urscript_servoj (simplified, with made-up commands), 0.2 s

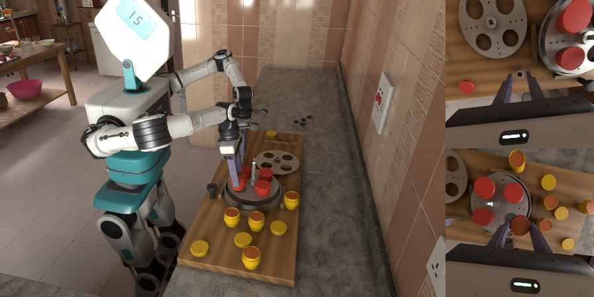R joints 118 27 -110 103 -76 76 -110, 469 -94 149, 17 0 -99, 2 -100 0, 54. L joints 112 37 -110 106 -75 80 -114, 437 153 111, 0 1 -100, 2 -100 -1, 37. Torso joints 385. Base. Camera 652 -1007 832, -22 83 -51, 97 24 -1
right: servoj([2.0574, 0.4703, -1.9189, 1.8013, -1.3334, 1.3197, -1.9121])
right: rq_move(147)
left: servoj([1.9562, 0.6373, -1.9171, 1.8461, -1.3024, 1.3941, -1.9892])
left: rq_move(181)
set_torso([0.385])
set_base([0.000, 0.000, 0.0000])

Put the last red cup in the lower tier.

right: servoj([2.0319, 0.4051, -1.9150, 1.7763, -1.3477, 1.2945, -1.8692])
right: rq_move(167)
set_base([0.000, 0.000, -0.0003])
